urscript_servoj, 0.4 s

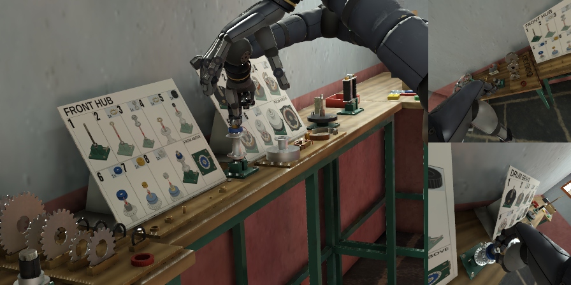R joints 107 45 -111 93 -107 105 -51, 562 -345 994, 0 0 -100, 9 -100 0, 6, tips 10 37 123, 25 59 125, 6 56 124, -10 43 56, -22 41 51. L joints 99 73 -58 113 85 -98 37, 465 353 1190, 0 0 -100, -100 0 0, 96, tips 15 12 123, 21 -106 124, 4 -106 125, -13 -107 122, -28 -104 102. Torso joints 670. Base. Camera 362 1483 1353, 14 -97 -22, -99 -13 -7
servoj([1.8662, 0.7844, -1.9365, 1.6267, -1.8666, 1.8307, -0.8959]) # right
rq_move(240) # right
set_thumb([0.010, 0.037, 0.123]) # right
set_index([0.025, 0.059, 0.125]) # right
set_middle([0.006, 0.056, 0.124]) # right
set_ring([-0.010, 0.043, 0.056]) # right
set_little([-0.022, 0.041, 0.051]) # right
servoj([1.7342, 1.2800, -1.0175, 1.9668, 1.4808, -1.7030, 0.6437]) # left
rq_move(0) # left
set_thumb([0.015, 0.012, 0.123]) # left
set_index([0.021, -0.106, 0.124]) # left
set_middle([0.004, -0.106, 0.125]) # left
set_ring([-0.013, -0.107, 0.122]) # left
set_little([-0.028, -0.104, 0.102]) # left
set_torso([0.670])
set_base([0.000, 0.000, 0.0000])

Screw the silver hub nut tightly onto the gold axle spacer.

servoj([1.8658, 0.7845, -1.9362, 1.6228, -1.8675, 1.8288, -0.8996]) # right
rq_move(242) # right
set_thumb([0.010, 0.036, 0.123]) # right
set_index([0.025, 0.060, 0.125]) # right
set_middle([0.006, 0.057, 0.124]) # right
set_little([-0.021, 0.041, 0.051]) # right
servoj([1.7343, 1.2786, -1.0178, 1.9664, 1.4802, -1.7035, 0.6445]) # left
set_base([0.000, 0.000, -0.0002])
